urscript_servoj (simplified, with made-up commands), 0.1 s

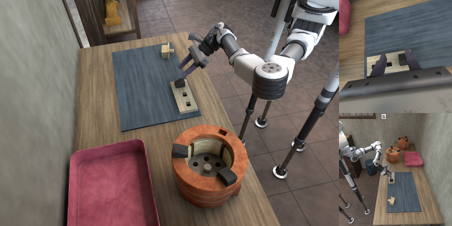R joints -14 94 98 141 141 89 -101, 551 -334 130, 63 -38 -68, -51 -86 1, 48. Torso joints 594. Base. Camera 1158 250 834, -43 -49 -76, -71 70 -5
servoj([-0.2530, 1.6479, 1.7113, 2.4691, 2.4523, 1.5453, -1.7618])
rq_move(144)
set_torso([0.594])
set_base([0.000, 0.000, 0.0000])

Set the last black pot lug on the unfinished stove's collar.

servoj([-0.1901, 1.6104, 1.7918, 2.4478, 2.5507, 1.5624, -1.8042])
